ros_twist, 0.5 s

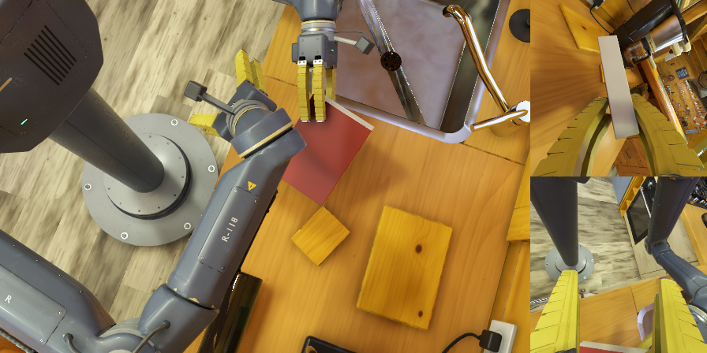R 314 184 185, -61 29 -73, 6 94 33, 110. L 477 262 120, 56 -76 -32, -17 -49 86, 26. Camera 545 -32 1002, -9 16 -98, 81 58 2

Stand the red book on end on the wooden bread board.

right_twist: {linear: {x: 0.000, y: 0.000, z: 0.000}, angular: {x: 0.00, y: 0.00, z: 0.00}}
right_gripper: {position: 0.110}
left_twist: {linear: {x: 0.149, y: 0.029, z: 0.071}, angular: {x: 0.56, y: -0.07, z: -0.41}}
left_gripper: {position: 0.001}
